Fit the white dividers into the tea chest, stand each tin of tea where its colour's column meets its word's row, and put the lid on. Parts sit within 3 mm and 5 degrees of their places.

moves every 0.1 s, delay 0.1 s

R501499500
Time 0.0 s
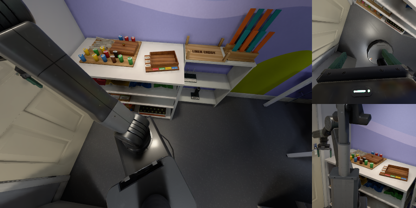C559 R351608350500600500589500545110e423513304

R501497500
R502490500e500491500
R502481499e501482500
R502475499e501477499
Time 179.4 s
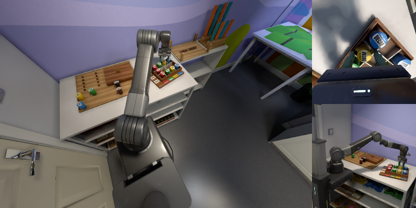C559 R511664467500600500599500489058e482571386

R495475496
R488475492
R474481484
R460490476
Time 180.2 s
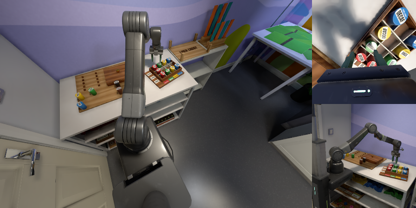C559 R487653453500600500599500489058e468547374

R450499470
R450499470
R450499471
R450499471
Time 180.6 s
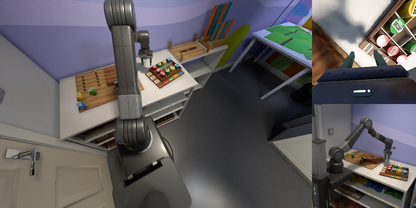C559 R469653443500600500599500489058e459540368

R450499471
R450499470
R450499470
R450499471
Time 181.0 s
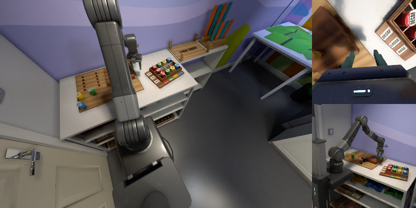C559 R447653430500600500599500489058e448533360

R451500471
R451499471
R450499471
R450499471
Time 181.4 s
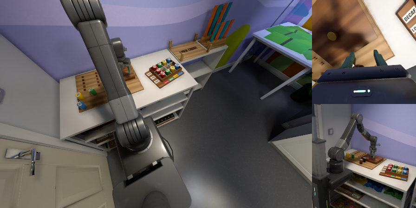C559 R426653418501600500599499489058e438530352

R451499472
R451499471
R451500471
R451500471
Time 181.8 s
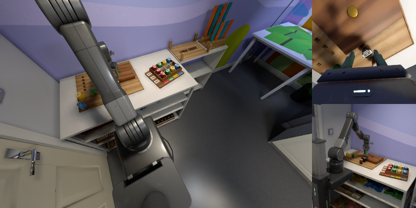C559 R405653406501600500599499489058e427528345

R451500471
R451499471
R451499472
R452500472
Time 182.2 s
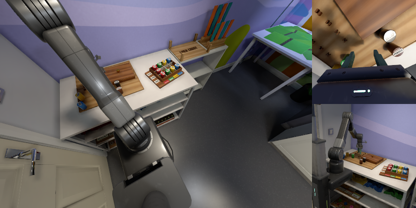C559 R384653394501600500599499489058e417529337

R458504475
R466507479
R480510488
R492510495
